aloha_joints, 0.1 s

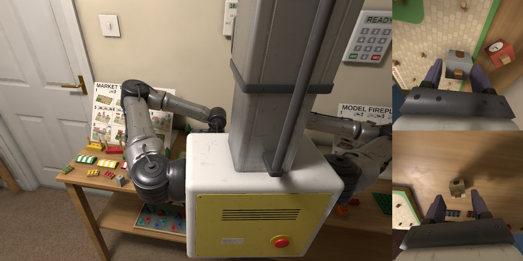R joints 82 64 -84 132 86 -91 62, 380 -269 65, 0 0 -100, 10 -100 0, 54. L joints 102 22 -107 123 -87 74 -3, 378 35 65, 0 0 -100, 98 -19 0, 60. Torso joints 422. Base. Camera -351 141 676, 83 -3 -56, -2 -100 1
[1.783, 0.392, -1.861, 2.142, -1.516, 1.290, -0.047, 0.64, 1.423, 1.124, -1.471, 2.312, 1.503, -1.587, 1.086, 0.57, 0.422, 0.000, 0.000, 0.000]

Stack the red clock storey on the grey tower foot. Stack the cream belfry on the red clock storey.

[1.815, 0.408, -1.823, 2.116, -1.457, 1.324, -0.156, 0.65, 1.423, 1.124, -1.471, 2.312, 1.503, -1.586, 1.086, 0.57, 0.422, 0.000, 0.000, 0.000]
